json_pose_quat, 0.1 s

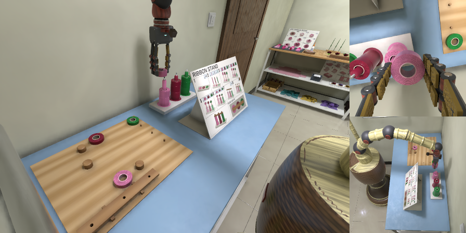R 764 -191 1009, 0 1 -100, 26 96 0, 56. Base. Camera 288 416 1262, 44 -70 -55, -83 -56 5
{"arm": {"position": [0.764, -0.191, 1.009], "rotation": [0.002, -0.133, -0.991, -0.003], "gripper": 0.056}, "base": [0.000, 0.000, 0.000]}

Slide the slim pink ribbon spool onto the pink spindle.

{"arm": {"position": [0.772, -0.226, 1.009], "rotation": [0.001, -0.133, -0.991, 0.000], "gripper": 0.047}}
